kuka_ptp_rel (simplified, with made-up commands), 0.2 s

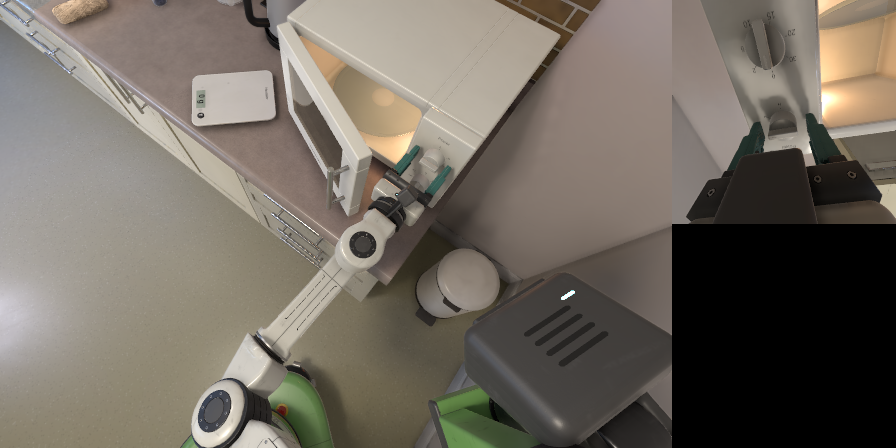R joints -139 59 98 103 -141 2 -98, 561 568 1104, 81 58 0, -58 81 0, 60. Torso joints 454. Camera 277 293 1659, 13 34 -93, 96 -27 4

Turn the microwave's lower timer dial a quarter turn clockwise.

PTP_REL {A1 -0.71, A2 -0.60, A3 0.99, A4 -0.29, A5 0.65, A6 -0.39, A7 0.49}
